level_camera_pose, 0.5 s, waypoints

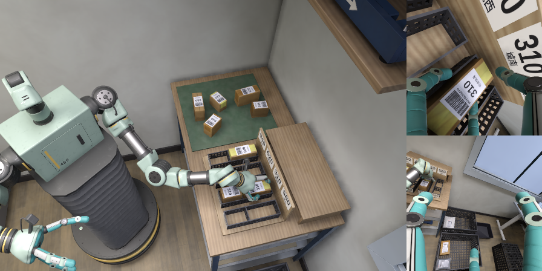R -349 833 193, 94 35 -6, -8 5 -100, 142, tips 0 -82 147, 71 41 147, -71 41 147. L 238 1223 552, 66 74 15, 72 -68 16, 77, tips 0 48 147, 40 -27 147, -36 -23 146. Base. Camera 1317, -1 83 56, 100 1 0
R413708298594535494492505400142t500500500i500500500m500500500 L559806388566574515572432516077t500500500i500500500m500500500 B500500500

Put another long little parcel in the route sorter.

L559802388566574515572432515081i502502500m494499501
